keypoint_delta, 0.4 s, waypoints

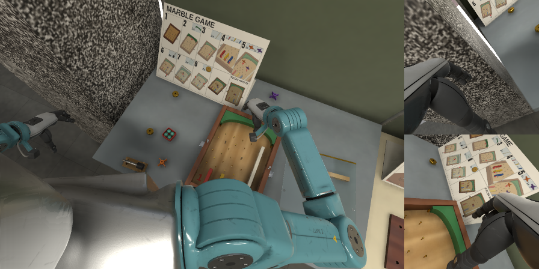R 180 680 351, -2 100 4, -27 -4 96, 63, tips 15 -7 124, 15 99 126, 6 43 74. L -473 681 292, 0 100 0, -24 0 -97, 96, tips 15 12 123, 21 -106 124, 4 -106 125. Base. Camera 808, 1 92 40, 100 -1 0

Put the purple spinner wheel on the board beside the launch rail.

R537501548485498524520502472t500522500i499479500m500500500 L500500500 B500500500
